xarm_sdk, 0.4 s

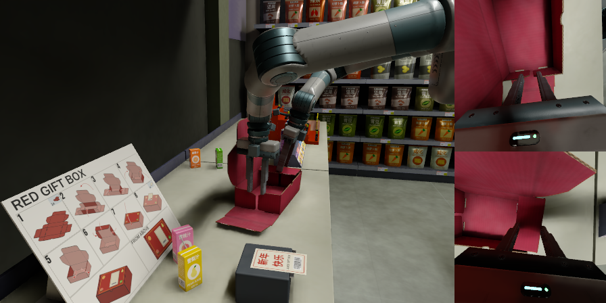R 575 -104 92, 27 -2 -96, -5 -100 1, 57. L 599 132 79, 2 0 -100, -100 4 -2, 35. Base. Camera 258 1133 499, 39 -88 -27, -91 -40 -1
right.set_servo_cartesian([575.3, -104.0, 92.1, 179.5, -15.7, -2.6])
right.set_gripper_position(380)
left.set_servo_cartesian([599.2, 132.4, 79.1, -178.7, -0.1, -92.5])
left.set_gripper_position(233)
base.move(0.0, 0.0, 0.0)

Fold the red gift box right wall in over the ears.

right.set_servo_cartesian([570.7, -107.3, 65.5, 179.1, -26.6, -2.2])
right.set_gripper_position(368)
left.set_servo_cartesian([598.7, 134.5, 69.2, -179.0, 0.0, -92.5])
left.set_gripper_position(266)
base.move(0.1, -0.1, 0.0)
